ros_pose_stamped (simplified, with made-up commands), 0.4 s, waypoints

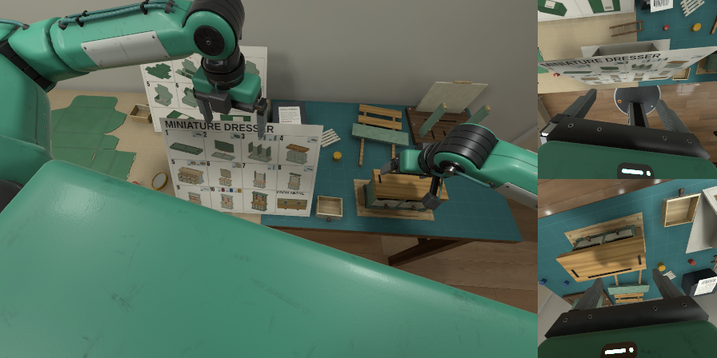R 525 -214 191, 31 7 -95, -21 98 0, 90. L 423 199 343, 0 0 -100, 0 -100 0, 110. Base. Camera 117 19 751, 44 15 -89, 32 -95 0
right_pose: {position: {x: 0.5249, y: -0.2137, z: 0.1912}, orientation: {x: -0.103, y: 0.982, z: 0.019, w: 0.159}}
right_gripper: {position: 0.0899}
left_pose: {position: {x: 0.4231, y: 0.1987, z: 0.3426}, orientation: {x: -1.000, y: 0.000, z: 0.001, w: 0.001}}
left_gripper: {position: 0.1100}
base: {forward: 0.0000, left: 0.0000, turn_left: 0.000}

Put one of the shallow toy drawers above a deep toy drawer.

right_pose: {position: {x: 0.5244, y: -0.2114, z: 0.1920}, orientation: {x: -0.103, y: 0.982, z: 0.018, w: 0.160}}
left_pose: {position: {x: 0.4227, y: 0.2013, z: 0.3423}, orientation: {x: -1.000, y: 0.000, z: 0.001, w: 0.000}}
base: {forward: -0.0645, left: 0.0870, turn_left: -0.002}
